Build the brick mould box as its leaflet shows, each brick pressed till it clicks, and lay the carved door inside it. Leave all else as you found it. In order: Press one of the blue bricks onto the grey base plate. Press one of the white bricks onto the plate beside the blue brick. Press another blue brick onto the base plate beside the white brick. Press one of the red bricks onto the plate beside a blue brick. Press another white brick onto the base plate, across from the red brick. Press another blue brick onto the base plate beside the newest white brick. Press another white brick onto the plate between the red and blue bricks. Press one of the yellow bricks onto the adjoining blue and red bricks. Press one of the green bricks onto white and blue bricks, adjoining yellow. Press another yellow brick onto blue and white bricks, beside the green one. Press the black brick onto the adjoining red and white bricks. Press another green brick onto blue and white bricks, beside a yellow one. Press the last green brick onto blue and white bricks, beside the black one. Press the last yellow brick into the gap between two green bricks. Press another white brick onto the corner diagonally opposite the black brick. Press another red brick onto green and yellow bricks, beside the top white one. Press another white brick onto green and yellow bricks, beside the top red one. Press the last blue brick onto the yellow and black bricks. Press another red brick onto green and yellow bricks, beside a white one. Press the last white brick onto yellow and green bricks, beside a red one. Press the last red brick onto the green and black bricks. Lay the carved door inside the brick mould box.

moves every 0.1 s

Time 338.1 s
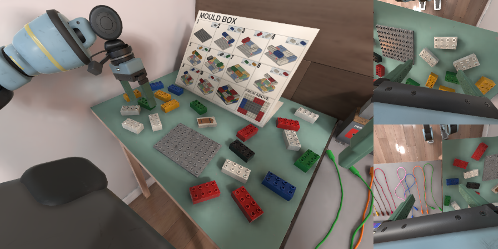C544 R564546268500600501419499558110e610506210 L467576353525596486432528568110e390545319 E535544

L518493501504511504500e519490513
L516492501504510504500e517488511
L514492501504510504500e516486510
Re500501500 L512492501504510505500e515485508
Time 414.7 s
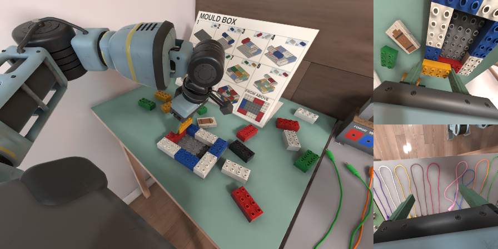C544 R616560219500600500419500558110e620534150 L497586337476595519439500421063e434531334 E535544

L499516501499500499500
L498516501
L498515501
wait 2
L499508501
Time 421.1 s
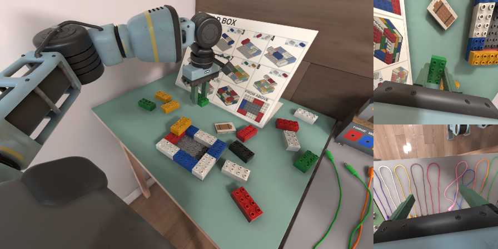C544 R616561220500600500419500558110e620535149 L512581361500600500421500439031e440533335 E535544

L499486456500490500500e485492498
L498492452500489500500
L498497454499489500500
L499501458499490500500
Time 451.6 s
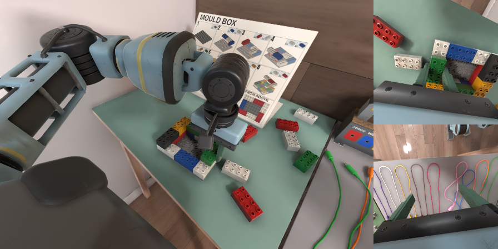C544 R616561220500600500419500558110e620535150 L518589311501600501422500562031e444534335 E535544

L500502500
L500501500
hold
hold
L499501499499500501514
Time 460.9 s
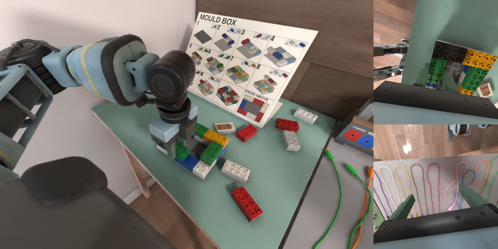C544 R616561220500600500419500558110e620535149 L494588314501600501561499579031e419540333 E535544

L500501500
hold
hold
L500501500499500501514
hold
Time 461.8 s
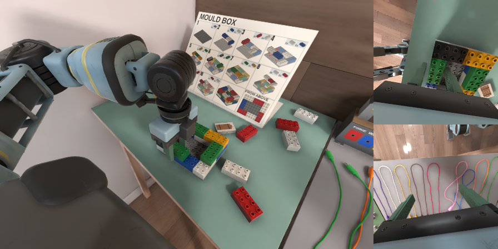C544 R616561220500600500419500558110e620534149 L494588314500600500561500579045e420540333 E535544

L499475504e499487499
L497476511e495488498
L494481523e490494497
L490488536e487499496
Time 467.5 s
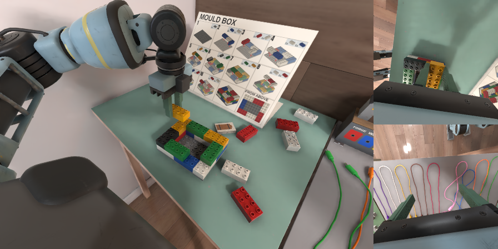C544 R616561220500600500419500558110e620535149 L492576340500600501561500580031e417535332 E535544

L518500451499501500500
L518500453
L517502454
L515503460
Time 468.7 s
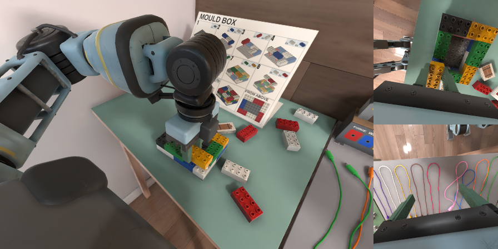C544 R616561219500600500419500558110e620534149 L504580305500600500562500579031e433534335 E535544

L500504501
L500508501
L500512501
L500513501
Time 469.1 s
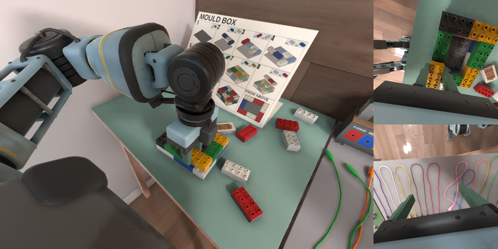C544 R616561220500600500419500558110e620534149 L504584305500600500562500579031e433536335 E535544

L500512501
L500508501
L500504500
hold
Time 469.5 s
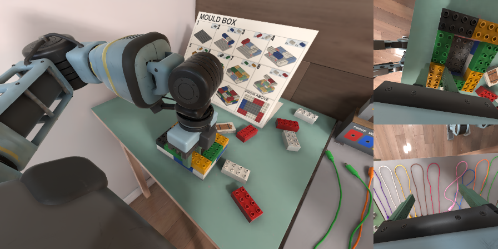C544 R616561220500600500419500558110e620534149 L504587306500600500562500579031e433538335 E535544

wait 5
L499500501
L499500502
L500502502
L500505501
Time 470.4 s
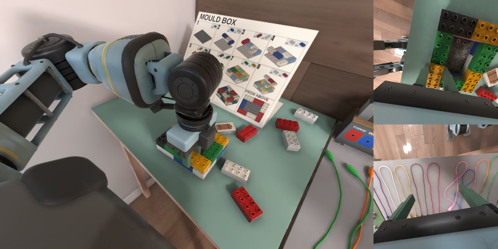C544 R616561220500600500419500558110e620534149 L504587306500600500562500579031e432538335 E535544

L499511500501499501500
L499516500
L499516500501500502500
hold
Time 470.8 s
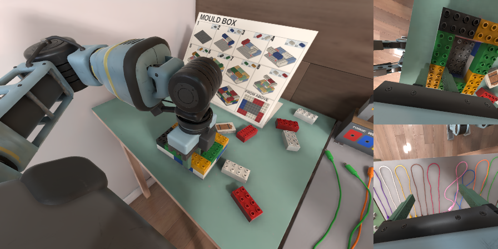C544 R616561220500600500419500558110e620535150 L504588307500600502561499579031e433539335 E535544

hold
L499507500499500500500
L500502500498500499500
L500501500
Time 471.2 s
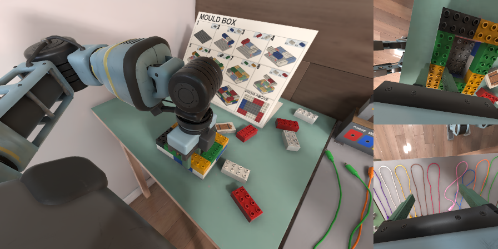C544 R616561219500600500419500558110e620534149 L504588306499600501561499579031e433539335 E535544

hold
hold
hold
L500500500499500499510
hold
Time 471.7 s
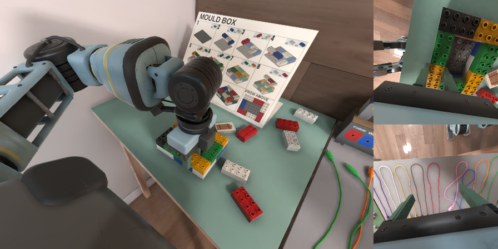C544 R616561220500600500419500558110e620534149 L504588306500600501561499579037e433539335 E535544

hold
hold
L500494500
L500484500e500489499
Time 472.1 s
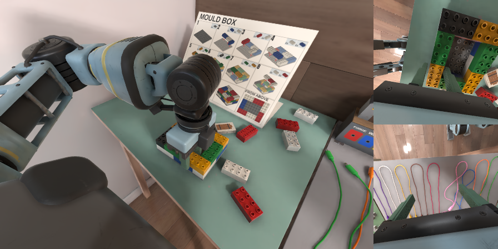C544 R616561219500600500419500558110e620534149 L504586306500600500561500579041e432539335 E535544

L500474500e501483499
L501468500e502483498
L501469500e502484498
L500475500
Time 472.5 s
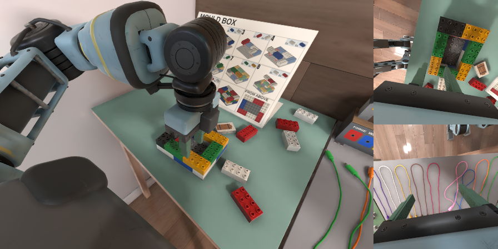C544 R616561220500600500419500558110e620534149 L504574306500600500562499579041e432532334 E535544

L500484500
hold
hold
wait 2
B500500501
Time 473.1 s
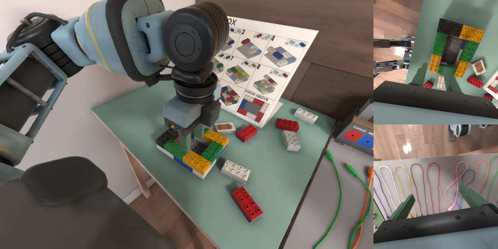C544 R616561220500600500419500558110e620534149 L504571306500600500562500579041e433530334 E535544

B500500509
B500500525
B500499542
B500499555
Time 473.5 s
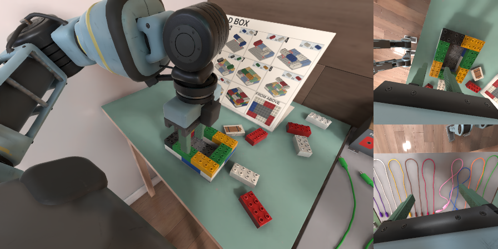C544 R616561220500600500419500558110e620534149 L504571306500600500561500579041e433530334 E535544

B500499563
B501499566
B501499564
L500500500 B500499556
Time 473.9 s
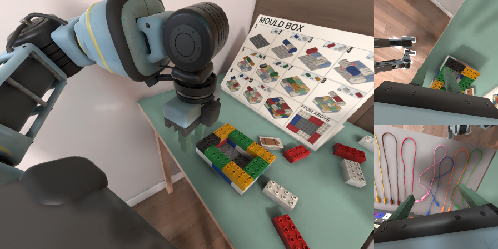C544 R616561220500600500419500558110e620534149 L504571306500600500561500579041e433530334 E535544

B500500544
B500500528
hold
hold
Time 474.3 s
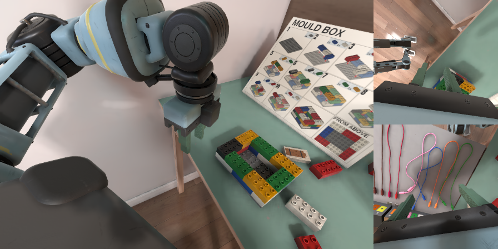C544 R616561219500600500419500558110e620534149 L504571306500600500562500579041e433530334 E535544

hold
hold
hold
E497501
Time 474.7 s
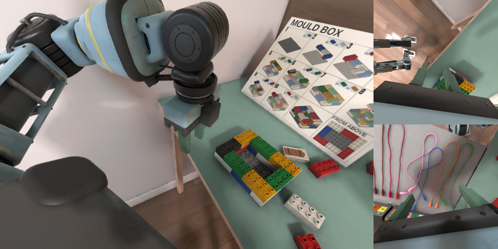C544 R616561220500600500419500558110e620534149 L504571306500600500561500579041e433530334 E535544

E479501
E449501
E415500
E387500
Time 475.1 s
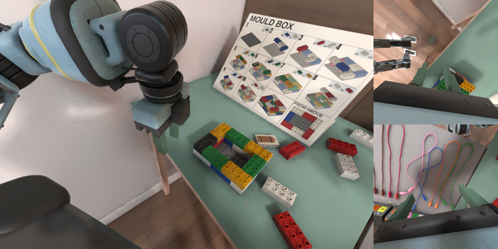C544 R615561246500600500407500538110e635534179 L486571305500600500542500591041e410530316 E521544

E374501
E379501
E400501
E435500
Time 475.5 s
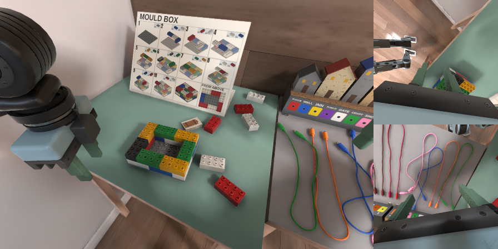C544 R593561299500600500401500489110e642534249 L451571289500600500493500600041e380530263 E493544

hold
hold
hold
hold
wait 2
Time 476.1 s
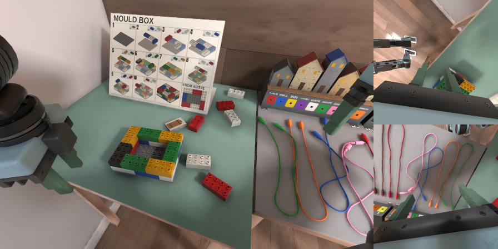C544 R587561306500600500402500482110e640534260 L447571285500600500486500599041e377530254 E489544

R495492504501508500468 L498491499
R490484509501516500500 L494481498
R483484516502525499500 L484476496
R478489522503532499500 L474477492
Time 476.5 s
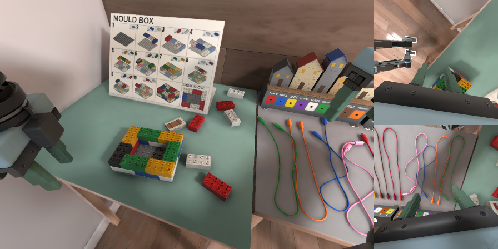C544 R583556310501600501400501504078e637531265 L443564284500600500486500599041e376527251 E489544

R476495525504535500500 L465481489
R476498526504536500500e482487522 L458485487
R477500527504536501500e480485521 L454490485
R478500528504536501500 L453494485
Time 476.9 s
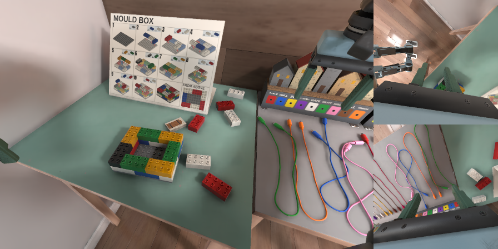C544 R573554321503600505416499555078e629525275 L426558279500600501486499599041e367529236 E489544

R479501528504536501500 L453497485
R480502529505536502500 L453498485e485508457
R481502529505536502500 L454500486
R483503530505536502500 L457501486
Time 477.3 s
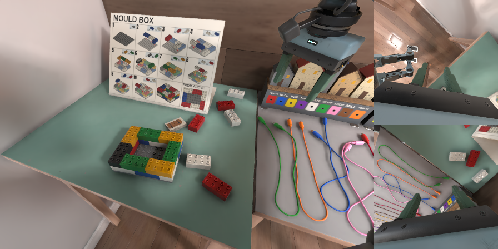C544 R565554334505599509457494590078e619521284 L406556273500600501486499599041e360533218 E489544

R484504531505535503500e478492516 L463503488
R485504532505535503500 L469505491
R486504532505535503500 L479508493
R487506532506536504500 L487510496
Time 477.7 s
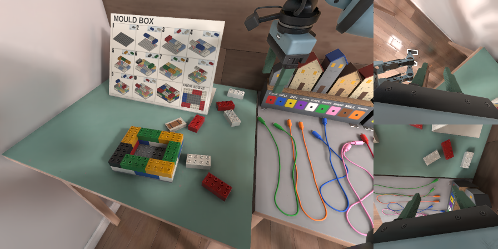C544 R559556348507599513509487599078e609519291 L392559269500600501486499599041e358537207 E489544

R488507532506536504500 L494507498500500500500
R490508533506535504500
R491509533506535504500e476500512
R492510533506535505500e476500511
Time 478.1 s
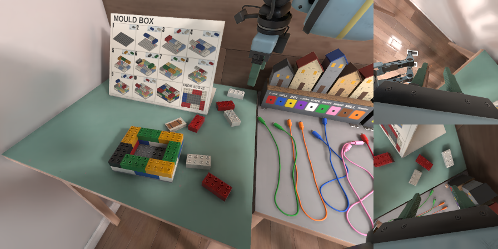C544 R554560363509598517559481579078e599519297 L391561268500600501486499599041e358538205 E489544

R493511532507535505500
R494513532507535506500
R496517531507535506500
R497519530507535506500
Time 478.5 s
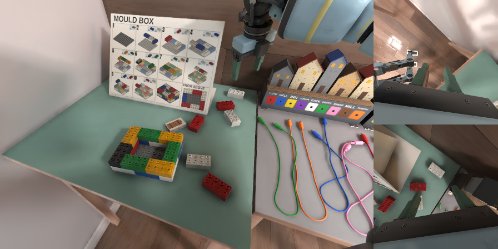C544 R552565377511597521592482536078e588522302 L391561268500600501486499599041e358538205 E489544

R498522527507534506500
R498525524507534507500
R499528520507535507500
R500529515507534507500
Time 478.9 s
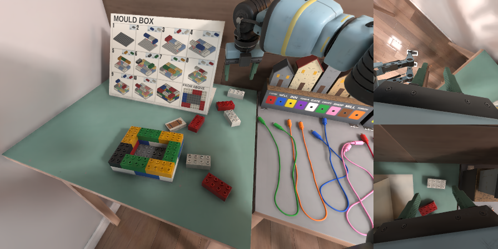C544 R552576387513596525598491483078e579529306 L391561268500600501486499599041e358538205 E489544

R500525509507527506500
R500519504505519505500
R500511500503510503500
R500504500501503501500
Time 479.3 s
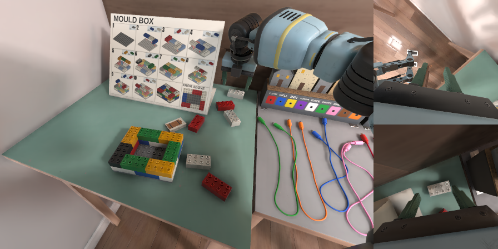C544 R552584390514595528589500455078e579533307 L391561268500600501486499599041e358538205 E489544

hold
hold
hold
R503501500500498500500 Le500505503
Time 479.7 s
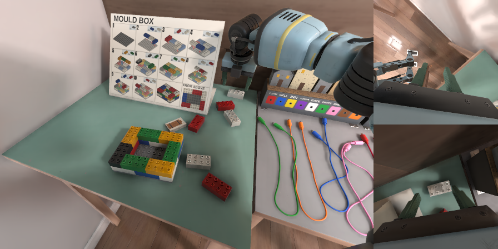C544 R552584390514595528589501454078e579533307 L391561268500600501486499599041e358538205 E489544

R505502500499497499500
R506504500499496499500
R504504500500496500500
R503514499
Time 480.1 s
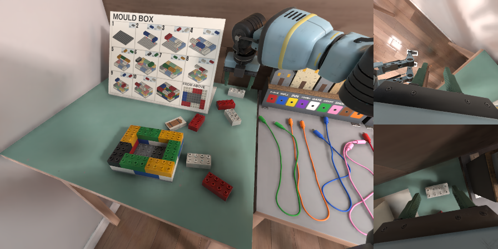C544 R554584389513595528591500459078e582533306 L391559268500600501486499599041e358537206 E489544

R501519500
R501518501
R500512500
R500505500
